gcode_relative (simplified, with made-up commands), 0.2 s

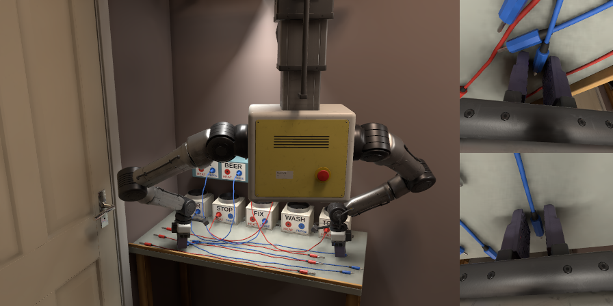R 292 -218 15, -3 -12 -99, 96 -27 0, 21. L 343 438 15, -3 10 -99, -97 -26 0, 21. Base. Camera -1231 137 838, 96 6 -26, 6 -100 -1

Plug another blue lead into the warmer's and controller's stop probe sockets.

T1 G91 G1 X0.0 Y0.0 Z0.0 A0.0 B0.0 C0.0 S0.0
T2 G91 G1 X0.0 Y0.2 Z-0.3 A0.0 B0.0 C0.0 S0.0
